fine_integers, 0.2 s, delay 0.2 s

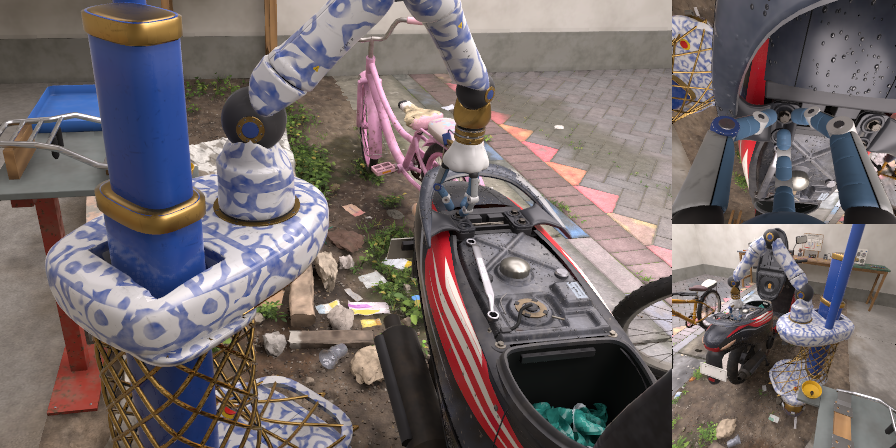R 436 -218 63, 0 0 -100, 46 -89 0, 20, tips 0 -18 146, 16 9 146, -16 9 147. Base. Camera -696 -799 705, 68 55 -49, 64 -77 3
43610,-21810,6313,-30505,-7403,27,2031,0,-1804,14639,1618,886,14632,-1569,877,14655,0,0,0

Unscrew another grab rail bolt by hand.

43620,-21846,6334,-30462,7439,120,2021,0,-1812,14638,1568,835,14631,-1600,889,14667,2,7,2
